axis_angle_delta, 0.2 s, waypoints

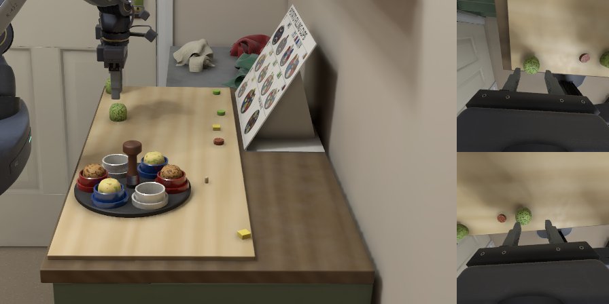R 362 233 95, -1 -1 -100, -1 -100 1, 51. L 332 467 89, 0 0 -100, -1 -100 0, 51. Base. Camera 532 -1518 682, 6 92 -39, 100 -5 3

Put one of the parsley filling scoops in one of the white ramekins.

right position: 0.0 2.3 -0.5; rotation: 0.90 -0.44 0.03 0.4
left position: -0.2 0.6 -0.3; rotation: 0.99 -0.11 0.08 0.3
base: 0.0 0.0 0.0
